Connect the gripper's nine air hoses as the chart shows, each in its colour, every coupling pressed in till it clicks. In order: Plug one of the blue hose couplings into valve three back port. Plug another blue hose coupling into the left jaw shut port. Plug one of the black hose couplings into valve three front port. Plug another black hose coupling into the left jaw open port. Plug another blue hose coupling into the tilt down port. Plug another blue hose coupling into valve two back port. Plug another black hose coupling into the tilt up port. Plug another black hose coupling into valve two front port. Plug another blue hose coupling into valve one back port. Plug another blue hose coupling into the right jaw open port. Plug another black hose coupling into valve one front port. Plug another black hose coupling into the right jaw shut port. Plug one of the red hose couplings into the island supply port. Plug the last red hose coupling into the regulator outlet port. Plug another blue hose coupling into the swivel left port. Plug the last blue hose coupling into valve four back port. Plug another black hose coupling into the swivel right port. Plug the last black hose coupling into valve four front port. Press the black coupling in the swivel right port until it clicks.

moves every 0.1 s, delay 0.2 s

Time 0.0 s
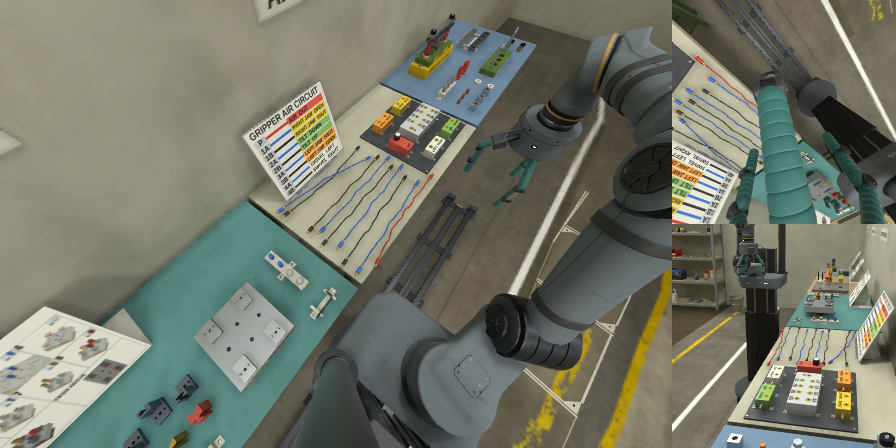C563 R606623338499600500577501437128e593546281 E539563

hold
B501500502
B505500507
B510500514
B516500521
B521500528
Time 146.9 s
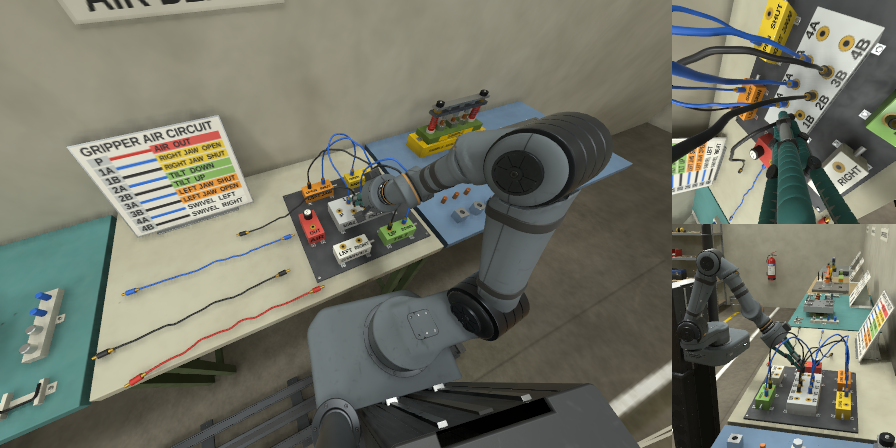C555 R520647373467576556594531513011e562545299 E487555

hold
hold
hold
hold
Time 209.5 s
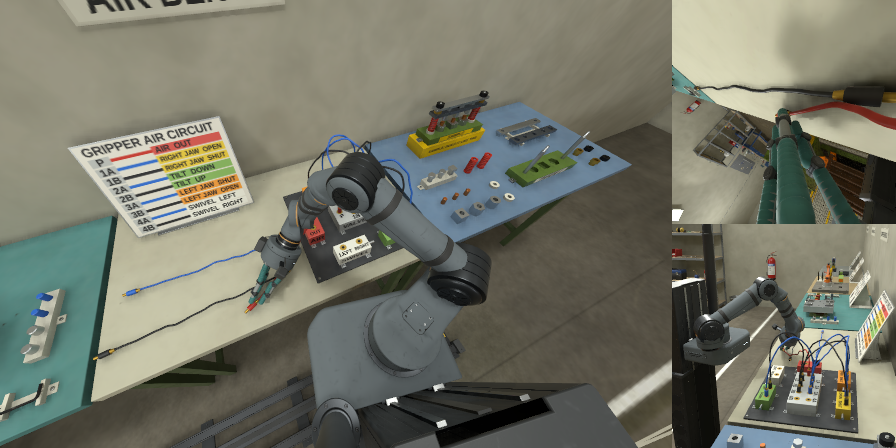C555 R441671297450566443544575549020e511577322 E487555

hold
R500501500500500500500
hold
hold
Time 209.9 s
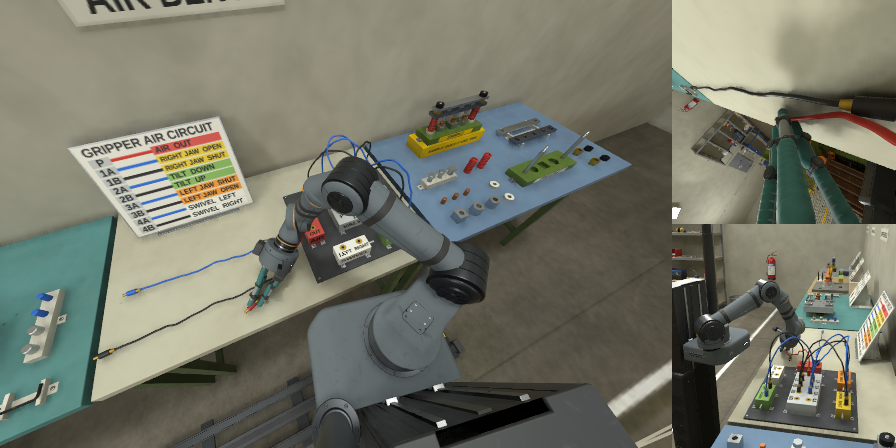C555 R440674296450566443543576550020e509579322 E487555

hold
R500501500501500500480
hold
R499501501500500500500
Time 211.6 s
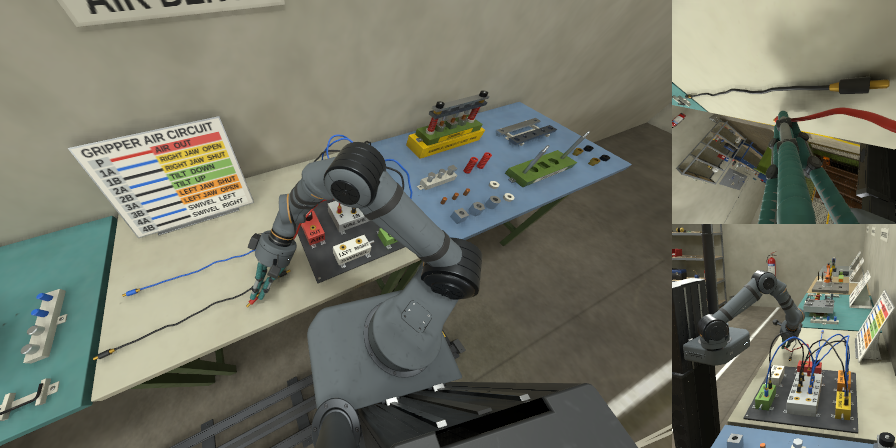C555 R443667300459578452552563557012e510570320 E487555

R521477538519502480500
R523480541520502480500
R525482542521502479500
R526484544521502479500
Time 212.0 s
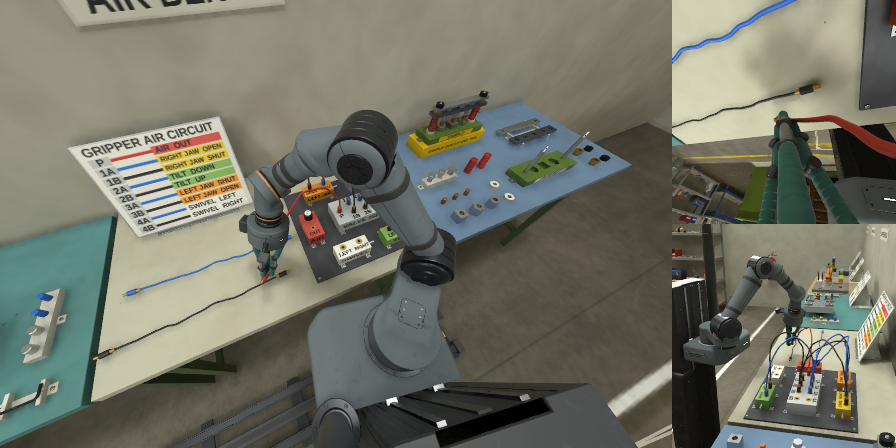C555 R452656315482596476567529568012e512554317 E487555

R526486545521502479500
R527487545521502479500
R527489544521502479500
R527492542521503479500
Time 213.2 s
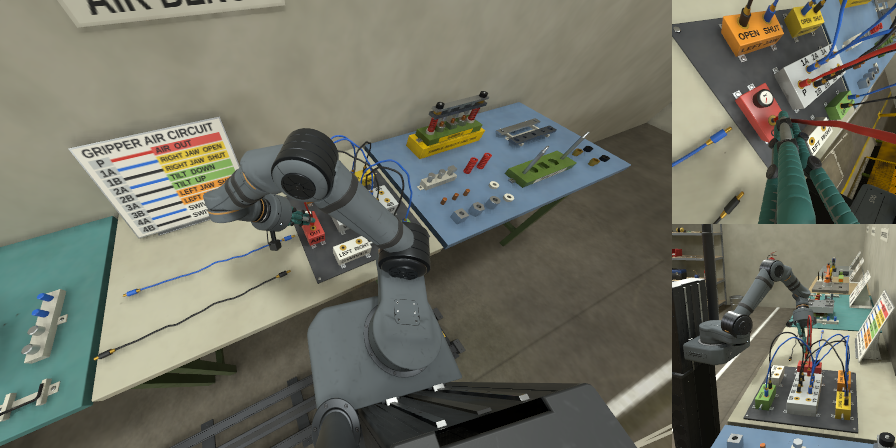C555 R480651355550576541558435550011e490561316 E487555

hold
hold
R501502499497500502500
R502503498495500503500
R502504499496500502500
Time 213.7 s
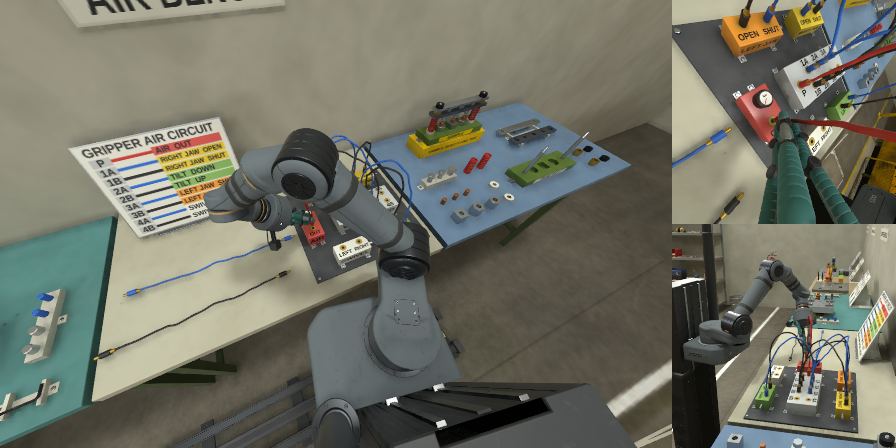C555 R480650355550576541558435550011e490561315 E487555

R501505500
R500506500
R500507500
R500507500500500501500
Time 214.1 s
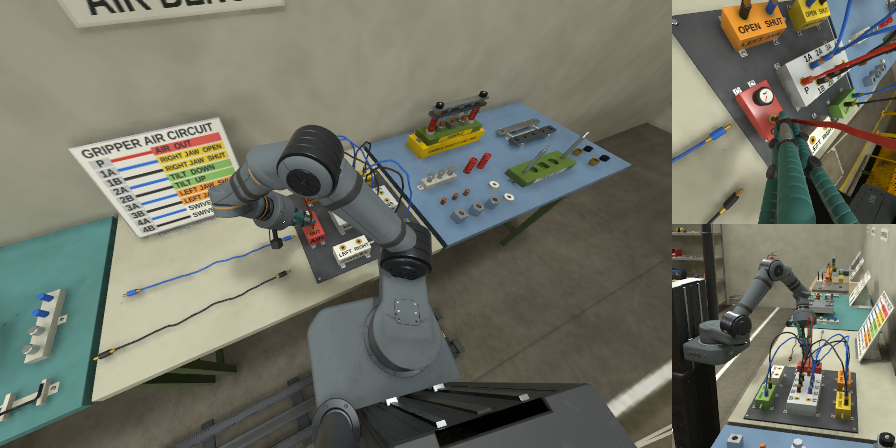C555 R481652355548579537560439553011e492560317 E487555

R500508499
hold
hold
R500502500
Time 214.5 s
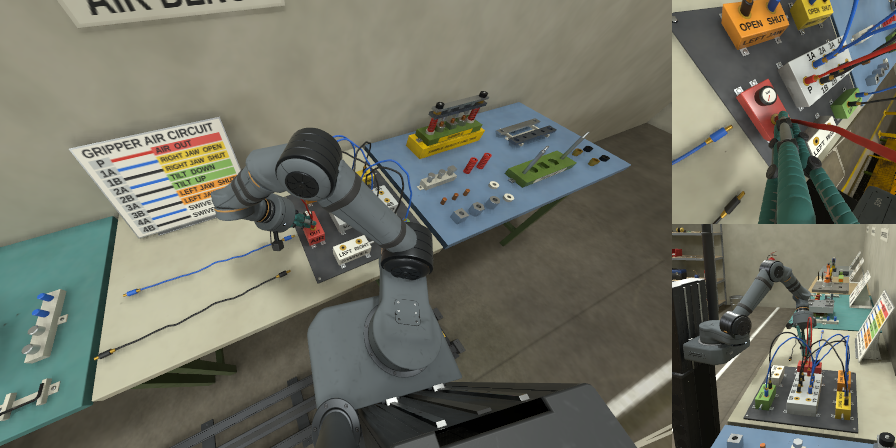C555 R480655355547580538560439552011e491561317 E487555

hold
hold
R500506500499500502500
R500510500498500503500
R500512501498500503500
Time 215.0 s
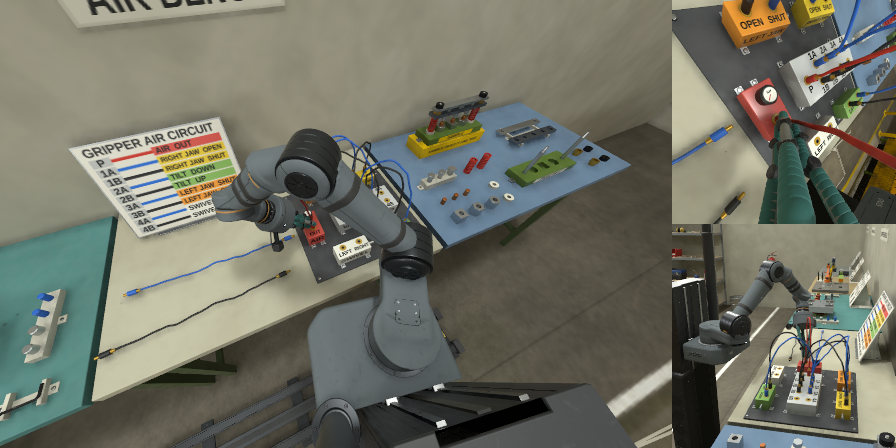C555 R480655355547580538560439552011e491562317 E487555

R501515501
hold
hold
R500507500
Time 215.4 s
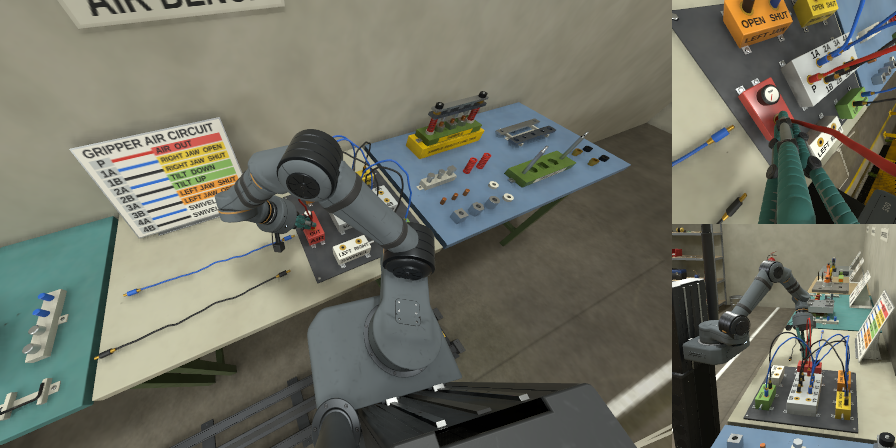C555 R480657355546580538561441552011e492562318 E487555

R500503499498500500500
R500501499
R500500499
hold
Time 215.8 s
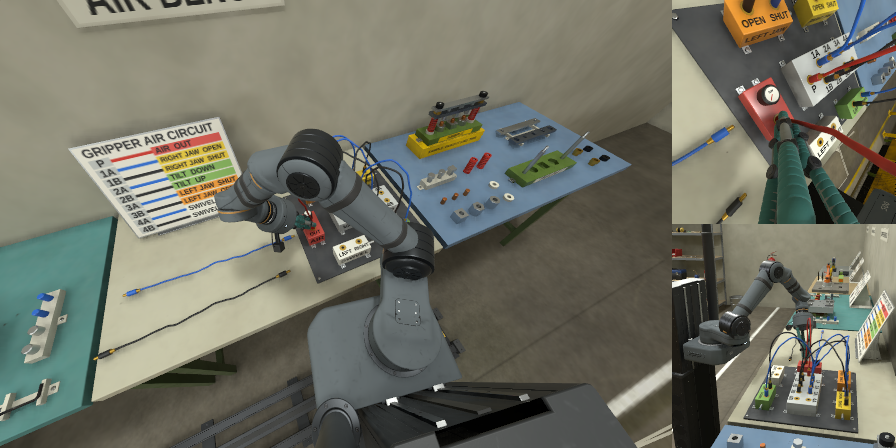C555 R480657355546580538561441552011e492562317 E487555

hold
hold
R500500499500500500513
hold
hold
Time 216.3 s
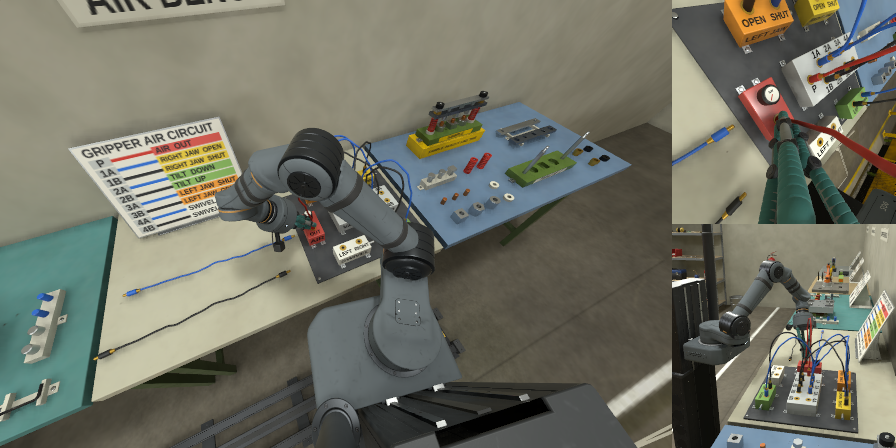C555 R480657355545581537561441553011e492561317 E487555

hold
hold
hold
R497496498499500500500
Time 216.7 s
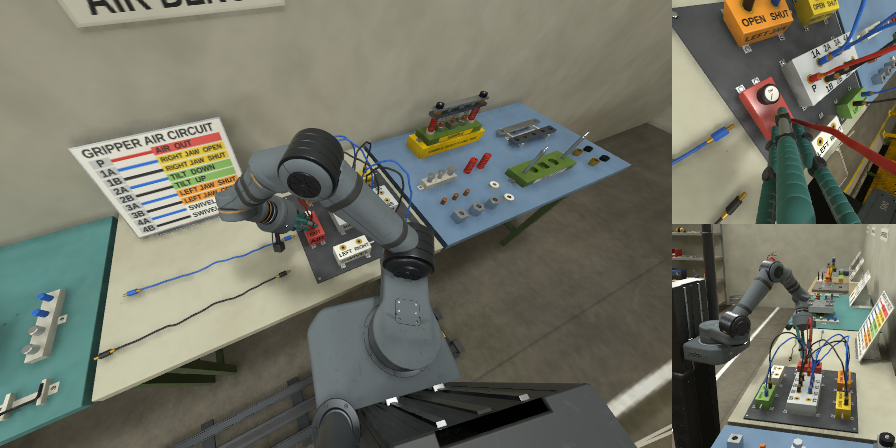C555 R480657354546581537561441553024e492561317 E487555

R494489495498499499500
R488480492497497497500
R481473489495494495500
R473472491492492492500
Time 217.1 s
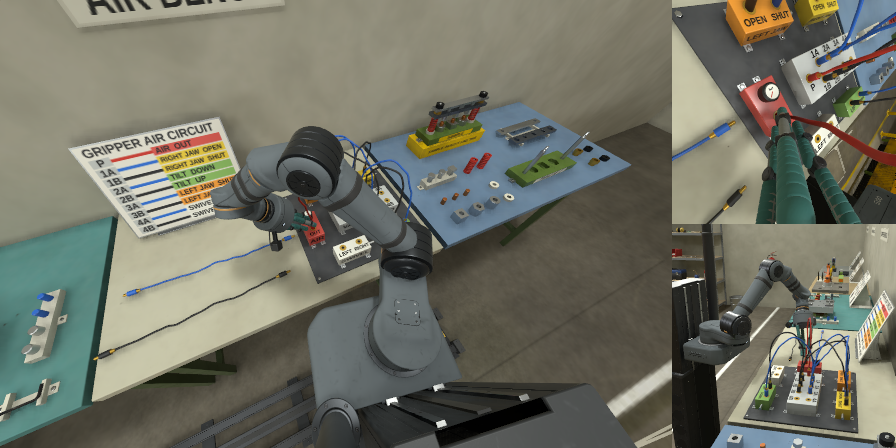C555 R479653353546581536560442555024e492560316 E487555

R466476497489490490500
R463484501486488488500
R464492503485487487500
R466504501486486487500
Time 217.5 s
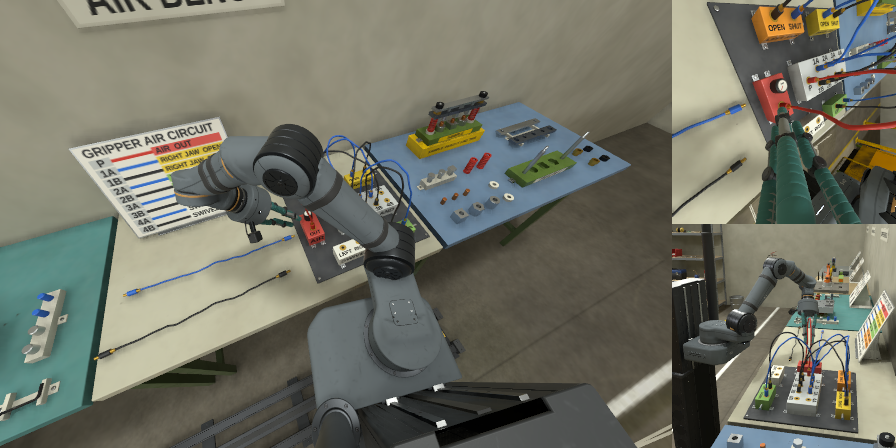C555 R466642350550581530546445570024e484559316 E487555

R469517498488484486500
R474526496491484486500
R480531494494486488500
R486535495496488490500
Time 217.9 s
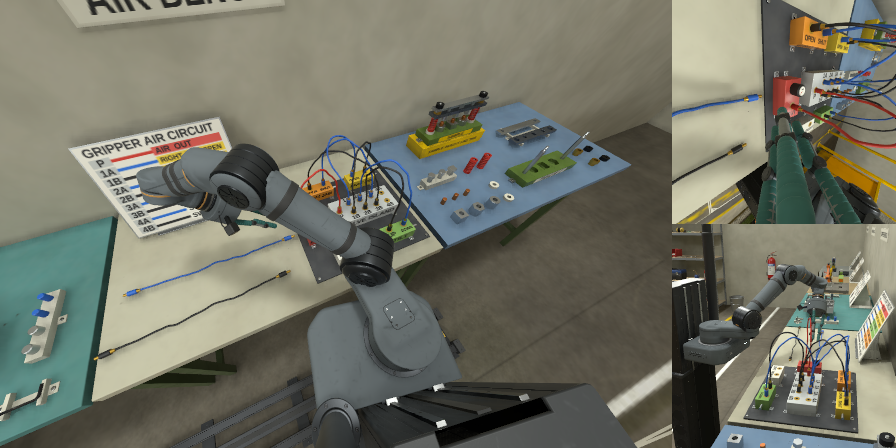C555 R452645350560576525519456588024e464568317 E487555

R492539496497490491500
R496537498497492493500
R499530500497495496500
R501519501498497499500
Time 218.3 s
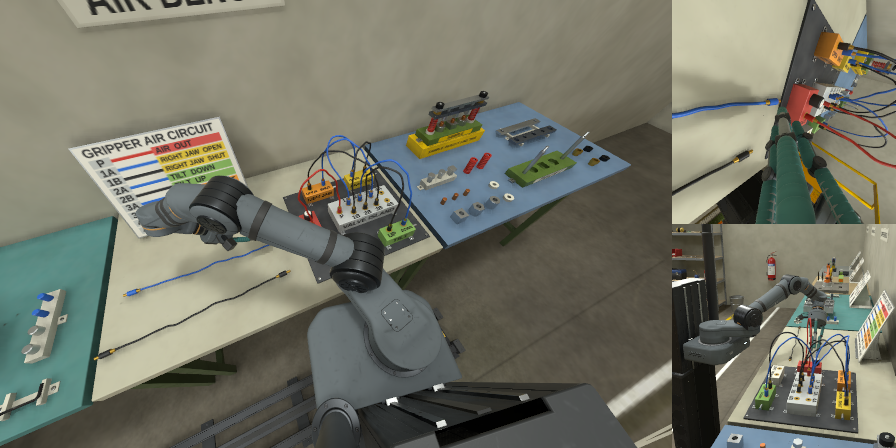C555 R447661348567568531498461592024e450583314 E487555

R501508501
hold
R499500499
hold
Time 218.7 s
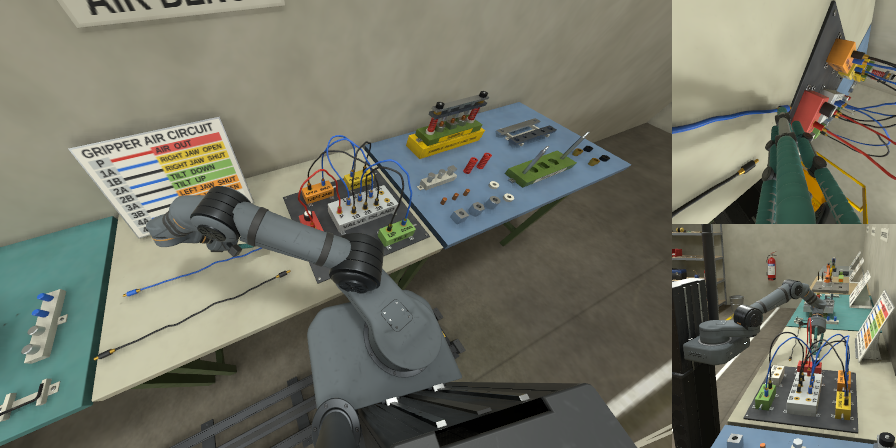C555 R447668348568567532493463593024e447589314 E487555

hold
hold
R504503503500501500496
R509506505500503500500
R512509507500504500500
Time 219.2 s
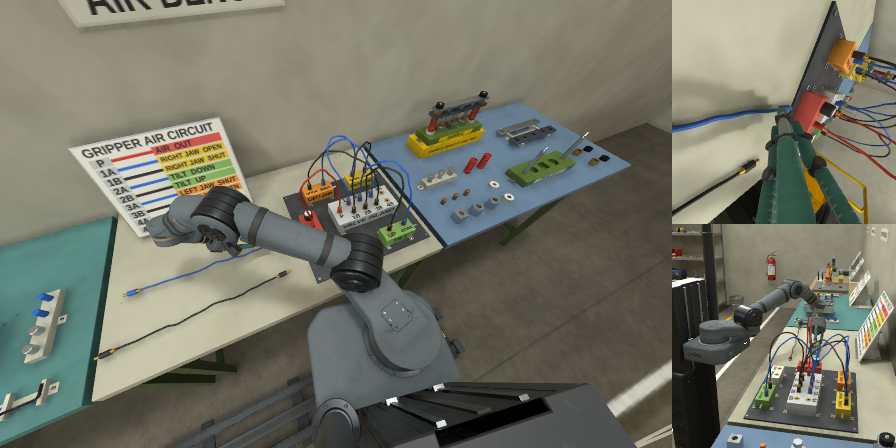C555 R447668348567567532493463593024e447589314 E487555

R513511507501504500500e507507509
R510511504e506507506
R507510503500501500500e504507505
R503507502
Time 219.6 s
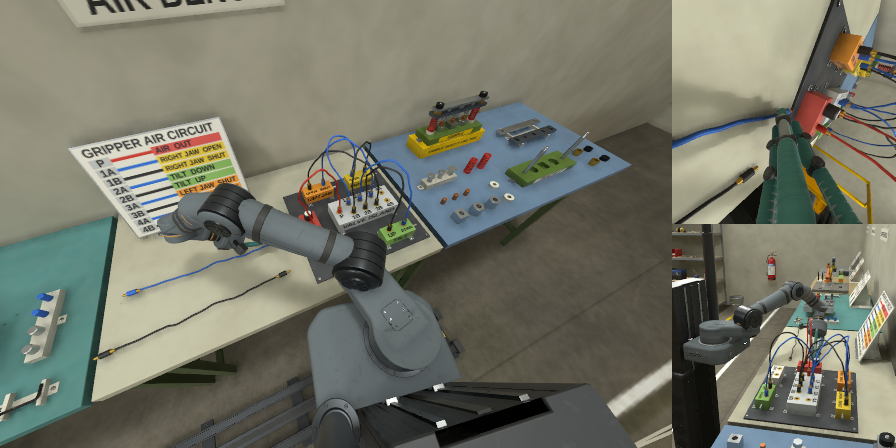C555 R451671351569567529498462593020e449590317 E487555

R501505501
R500503500
hold
R500502500500500500490
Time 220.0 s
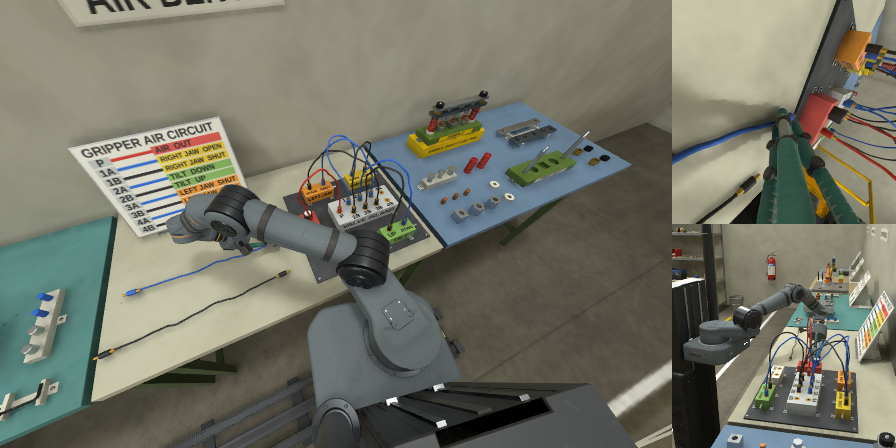C555 R453674351569567528498462593020e450593318 E487555

R500502500500500500490
R500501501500500500481
hold
hold
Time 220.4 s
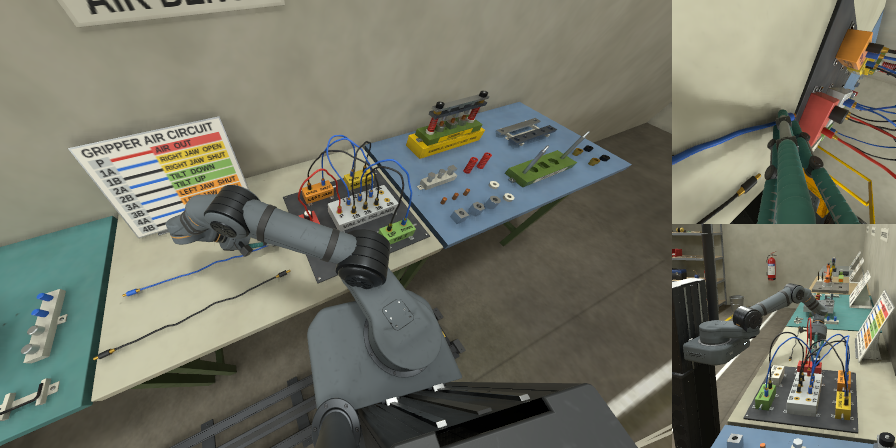C555 R453675351569566528498462593013e449593318 E487555

hold
hold
hold
hold
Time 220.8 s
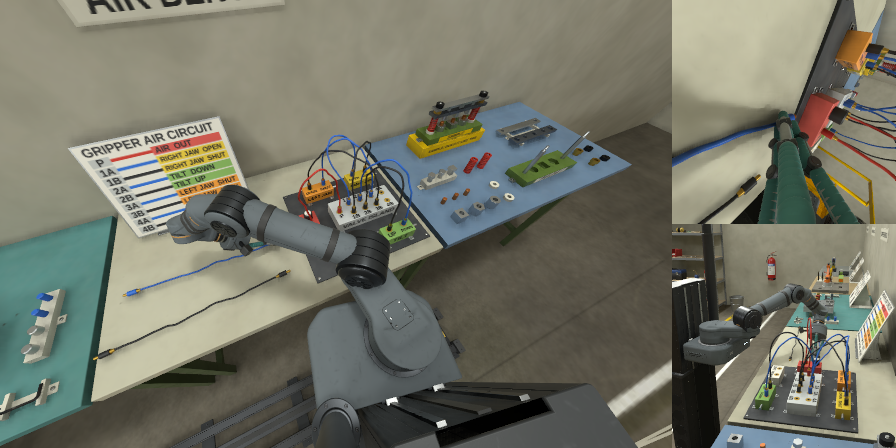C555 R453675351569567528498462593012e450593319 E487555

hold
R502496499499501504500
R505491498498502509500
R509486494496503515500
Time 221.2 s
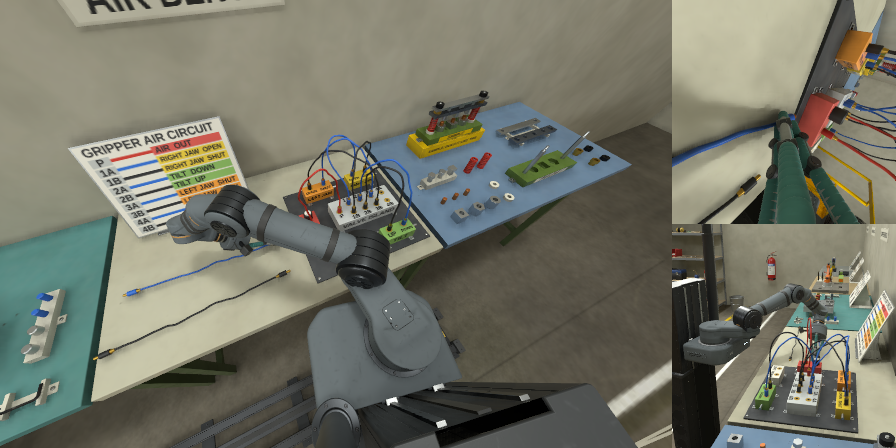C555 R453674351569567528499462593011e450593319 E487555

R512483489494505519500
R516484480492507521500
R520487471491509522500
R522489466490510523500
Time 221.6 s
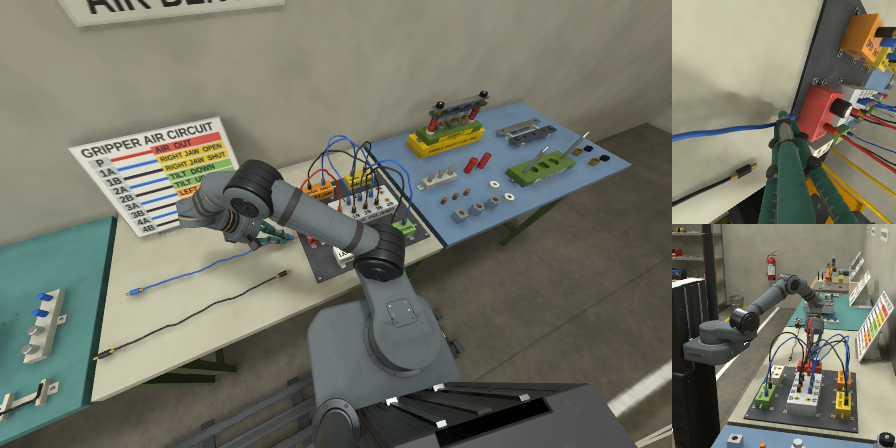C555 R457669348552583521512469594011e464579320 E487555

R522490464489510523500
R522490464488510522500
R522489465488509522500
R524488469489509523500
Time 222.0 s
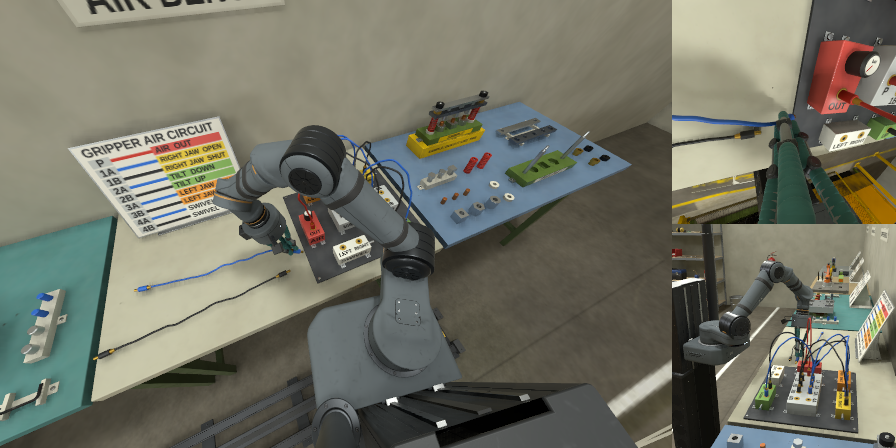C555 R467664333523597504531489594011e493561318 E487555

R528486473490508523500
R533483481492507524500
R537481489494507524500
R541479502497506521500
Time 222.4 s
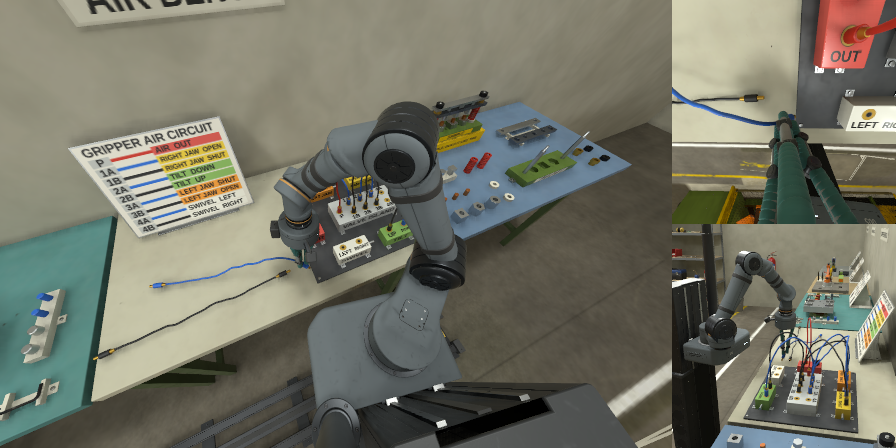C555 R478659320488599490542514589011e524549312 E487555

R542478514500504518500
R540479523503502515500
R538481528505501513500
R534485528505501511500
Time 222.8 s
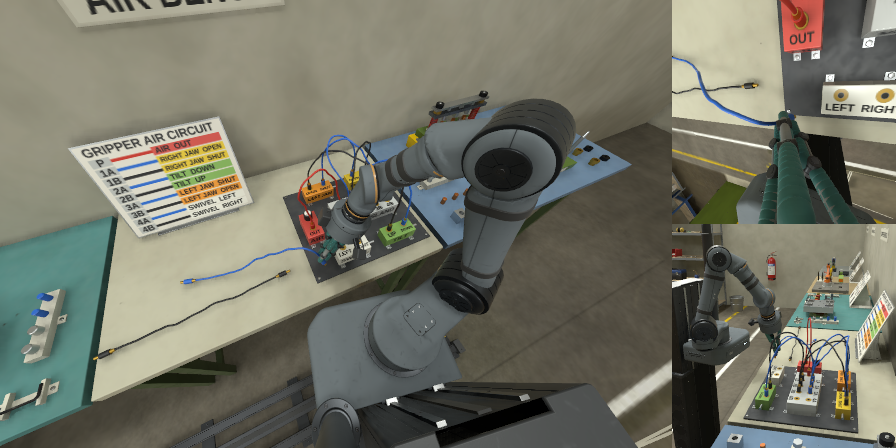C555 R495650323457590490542529586011e554543301 E487555

R530490525505501510500
R521502519504501509500
R513513514502501508500
R505519508501501506500
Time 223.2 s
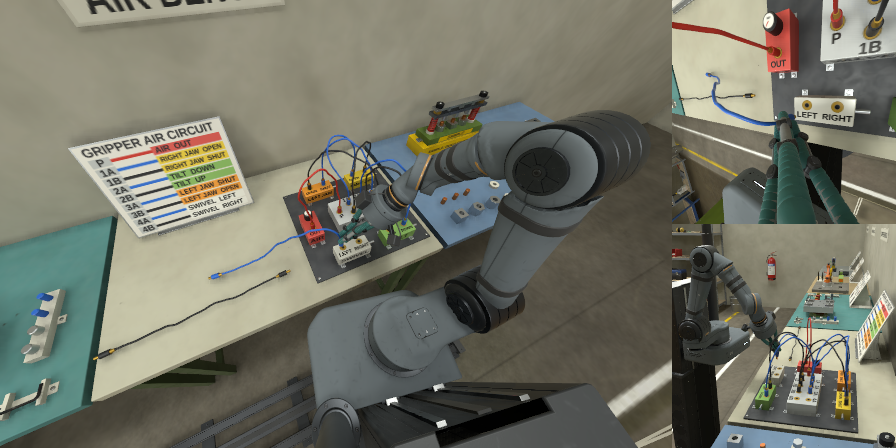C555 R508644334442581498539530587011e566542296 E487555

R500518504501501504500
R499511500
R500504499
hold
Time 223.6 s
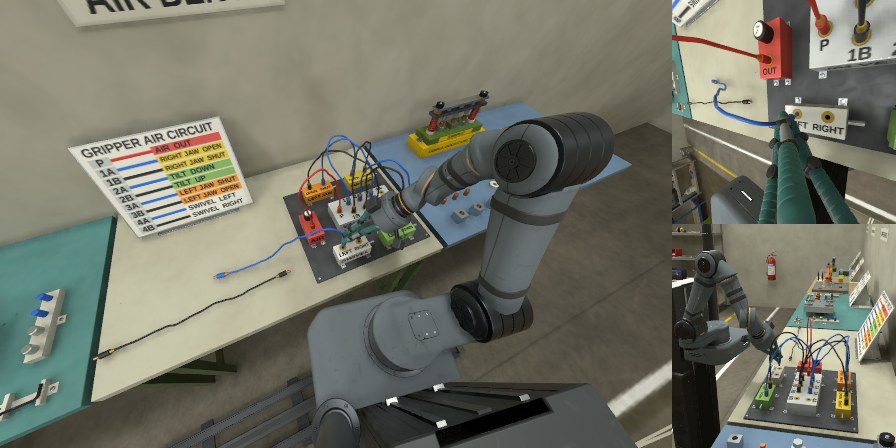C555 R510651337435576500537532587011e567547304 E487555

hold
hold
hold
hold
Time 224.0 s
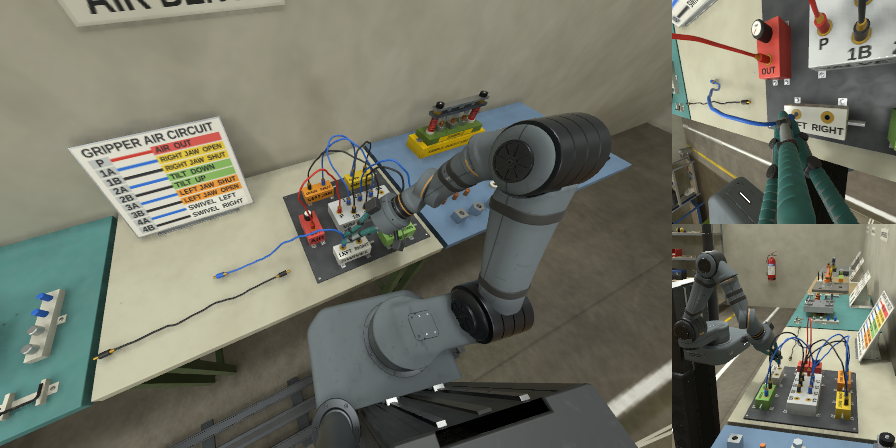C555 R510651337435576500538532587011e567547304 E487555

hold
R500500500500500501500
R499500500500500502500
R499501500501500504500
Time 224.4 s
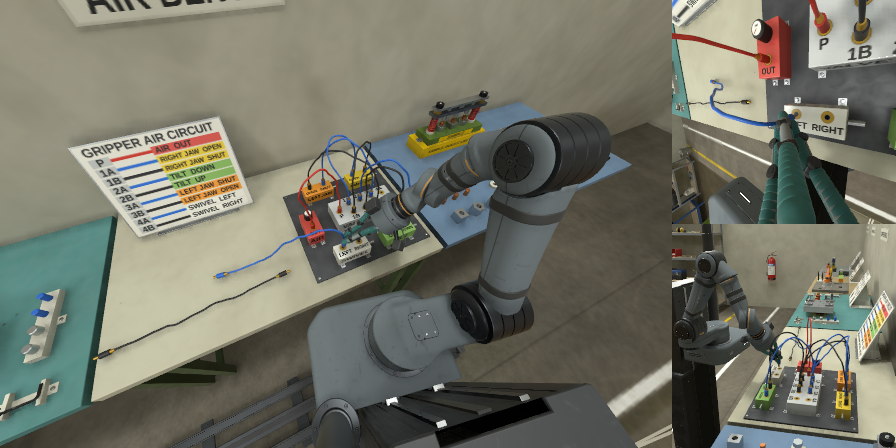C555 R510651337435576500538532587011e567547304 E487555

R500503500
R501504500
R500506500
R500507500
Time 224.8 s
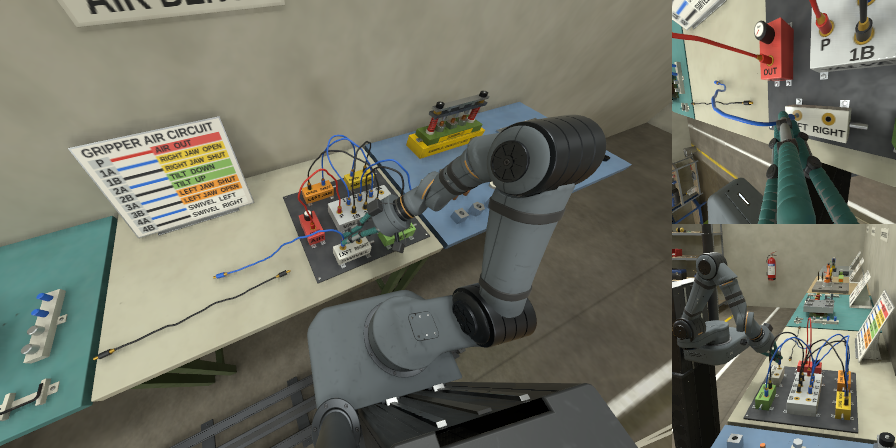C555 R510652337432573501536532587011e567548305 E487555

R500507500
R500507499
R500506499
hold
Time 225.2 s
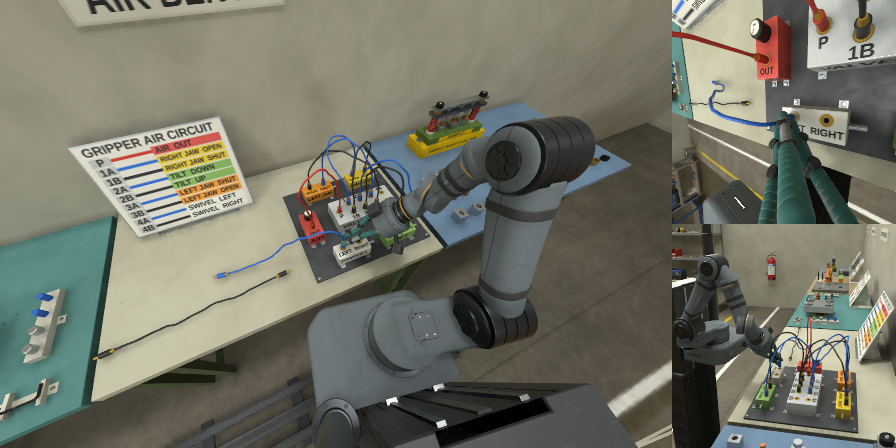C555 R510654337432573501536532587011e567550307 E487555

hold
hold
R499505500501500500500e499505499
R499508500501500501500
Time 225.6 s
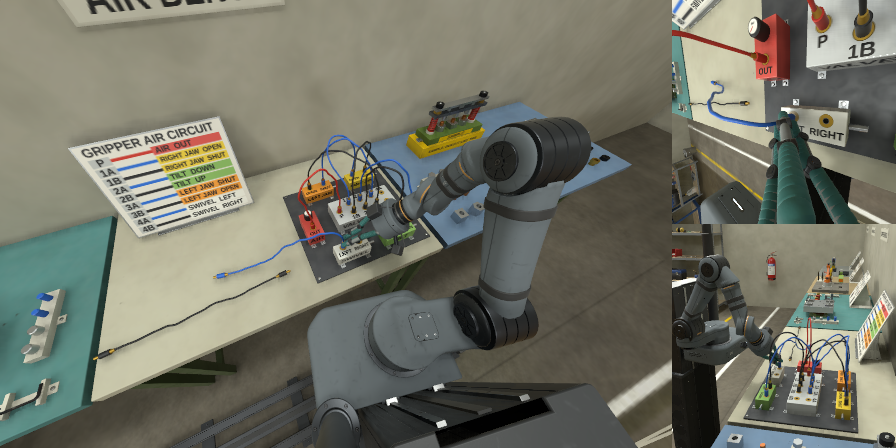C555 R510655337432573502536532587011e567550308 E487555

R499511499
R499513500
R499512499499499498500
R499509499
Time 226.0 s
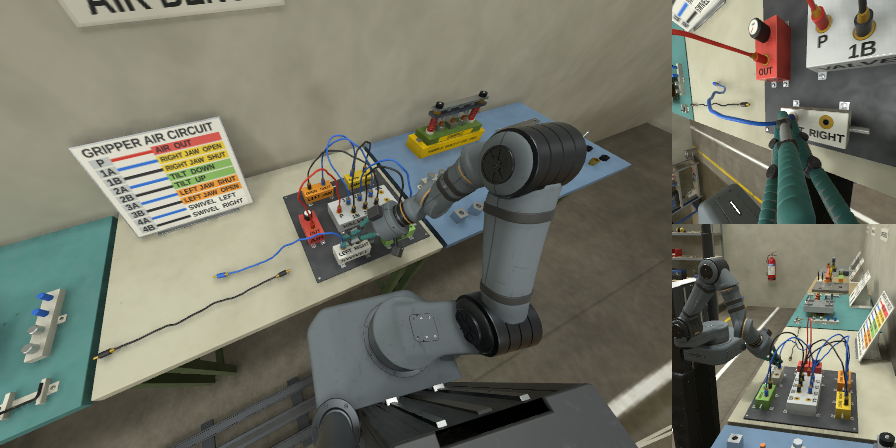C555 R509657338430571503536532588011e567552308 E487555

R500505499
R500501499500499498500
R500499499
R500498499
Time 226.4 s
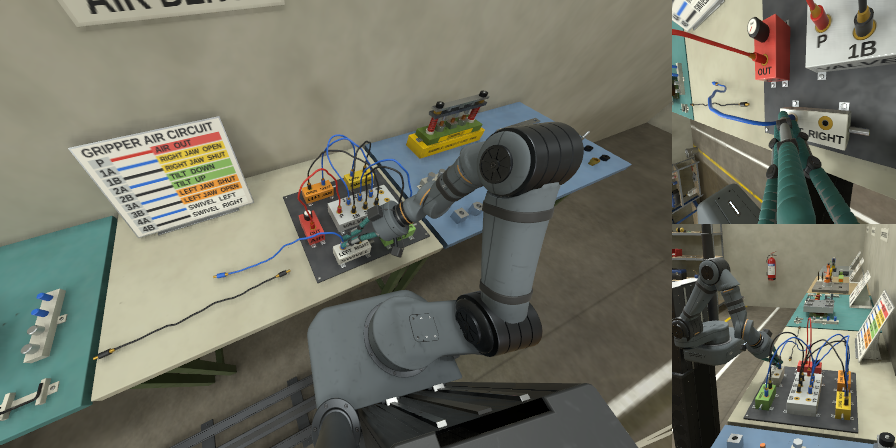C555 R510657338430572502536532588011e567552309 E487555

hold
R500498499
hold
hold
